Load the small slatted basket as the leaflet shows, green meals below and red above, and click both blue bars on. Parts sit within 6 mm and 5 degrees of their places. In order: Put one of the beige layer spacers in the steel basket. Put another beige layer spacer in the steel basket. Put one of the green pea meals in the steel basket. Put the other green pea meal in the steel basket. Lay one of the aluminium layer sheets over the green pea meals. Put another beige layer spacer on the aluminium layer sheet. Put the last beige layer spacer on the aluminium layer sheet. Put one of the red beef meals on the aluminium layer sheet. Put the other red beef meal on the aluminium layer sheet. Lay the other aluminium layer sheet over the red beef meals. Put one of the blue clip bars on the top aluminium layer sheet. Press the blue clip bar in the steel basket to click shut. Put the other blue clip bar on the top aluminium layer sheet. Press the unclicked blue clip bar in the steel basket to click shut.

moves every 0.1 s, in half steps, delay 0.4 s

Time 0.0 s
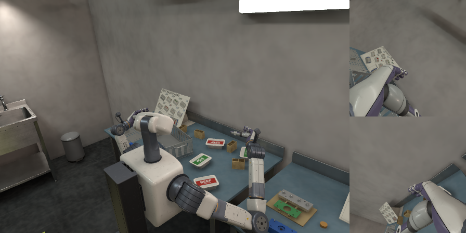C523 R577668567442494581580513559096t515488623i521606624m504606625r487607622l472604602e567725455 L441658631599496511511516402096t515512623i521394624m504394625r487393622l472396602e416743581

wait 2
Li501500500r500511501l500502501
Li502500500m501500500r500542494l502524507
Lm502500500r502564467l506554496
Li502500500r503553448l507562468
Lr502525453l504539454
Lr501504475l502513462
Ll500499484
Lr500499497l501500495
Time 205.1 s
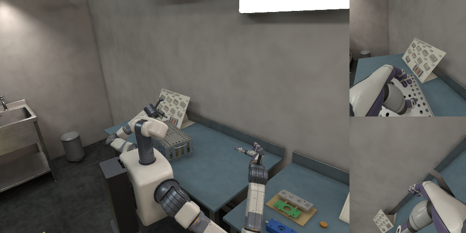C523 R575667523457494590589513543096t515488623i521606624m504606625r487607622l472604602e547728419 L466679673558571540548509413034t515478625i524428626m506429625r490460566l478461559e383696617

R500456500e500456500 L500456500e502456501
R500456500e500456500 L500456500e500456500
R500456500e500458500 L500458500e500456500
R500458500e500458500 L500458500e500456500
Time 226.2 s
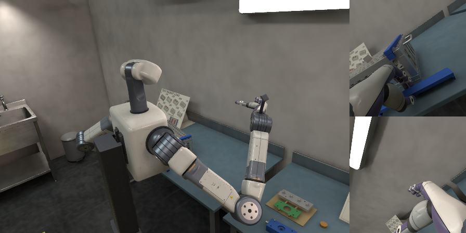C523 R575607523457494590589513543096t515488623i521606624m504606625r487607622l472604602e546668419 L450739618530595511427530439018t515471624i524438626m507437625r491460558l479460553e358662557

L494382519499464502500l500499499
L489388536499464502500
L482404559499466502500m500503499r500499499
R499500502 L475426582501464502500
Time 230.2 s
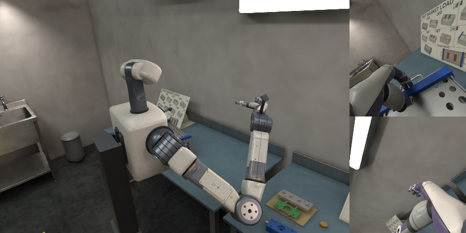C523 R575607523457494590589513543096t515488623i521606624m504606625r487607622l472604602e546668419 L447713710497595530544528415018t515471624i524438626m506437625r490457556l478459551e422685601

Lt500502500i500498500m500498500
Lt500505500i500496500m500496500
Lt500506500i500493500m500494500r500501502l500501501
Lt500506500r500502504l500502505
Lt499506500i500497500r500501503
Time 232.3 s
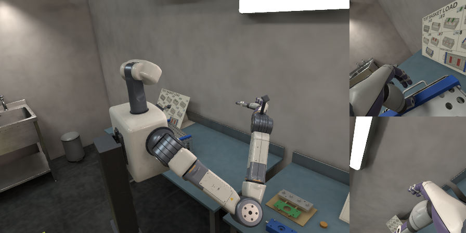C523 R576607521457494590589513543096t515488623i521606624m504606625r487607622l472604602e546668419 L446709714498595531544529415026t515472623i524431626m506430625r490459566l479461560e423682604

L495542511t501509503
L495514511t501510503
L496482507t500517502i500494500m500494500
L497452491t500531500i500482500m500483500
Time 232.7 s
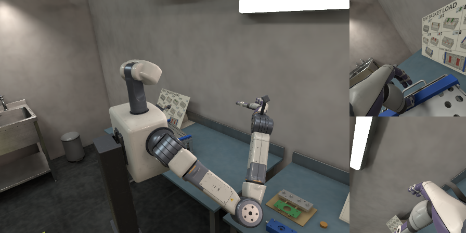C523 R576607521457494590589513544096t515488623i521606624m504606625r487607622l472604602e546668419 L446710714498595531544529415026t515471623i524431626m506430625r490459566l479461560e423683604

L498424466t500539496i500473500m500474500e475502492
L497406436t500520498
L494402425t499505499
L496416432t499494501
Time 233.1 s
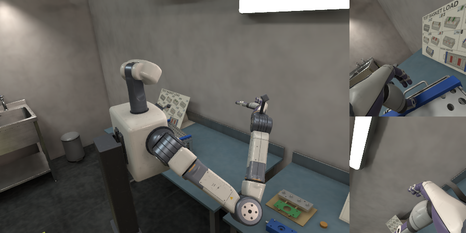C523 R575607523457494590589513543096t515488623i521606624m504606625r487607622l472604602e546668419 L445708715497596529544527415039t516482626i524428626m506427626r490459566l479461560e423682604

L496436451
L498466472
hold
L499498496
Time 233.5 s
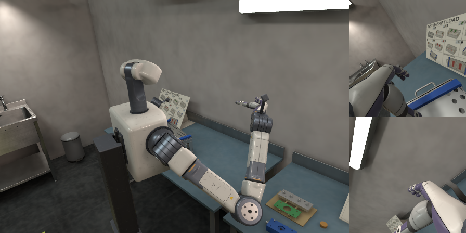C523 R575607522457494590589513543096t515488623i521606624m504606625r487607622l472604602e546668419 L444689703497595531544529415088t515507624i524403626m506404626r490459566l479461560e418684602

hold
hold
hold
hold
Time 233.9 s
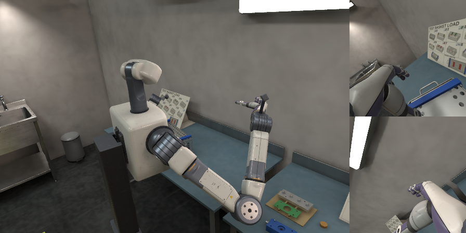C523 R575607523457494590589513543096t515488623i521606624m504606625r487607622l472604602e546668419 L444683698497595530544528415085t515504624i524403626m506404625r490459566l479461560e416684600

hold
hold
hold
hold
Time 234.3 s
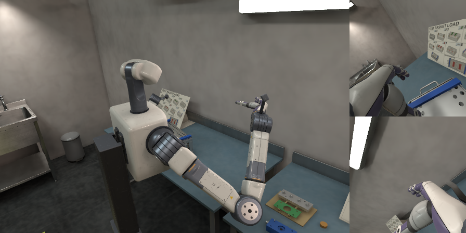C523 R576607523457494590589513543096t515488623i521606624m504606625r487607622l472604602e546668419 L444683698497595530544528415085t515504624i524403626m506404625r490459566l479461560e416684600

hold
hold
hold
hold
hold
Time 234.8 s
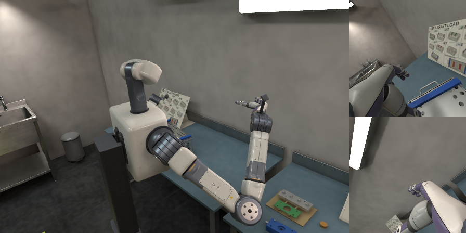C523 R575607523457494590589513543096t515488623i521606624m504606625r487607622l472604602e546668419 L444683698497595530544528415085t515504624i524403626m506404625r490459566l479461560e416684600

hold
hold
hold
hold
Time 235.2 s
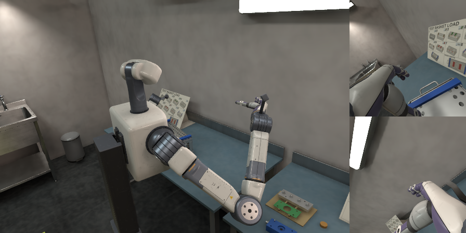C523 R575607523457494590589513543096t515488623i521606624m504606625r487607622l472604602e546668419 L444683698497595530544528415085t515504624i524403626m506404625r490459566l479461560e416684600

done
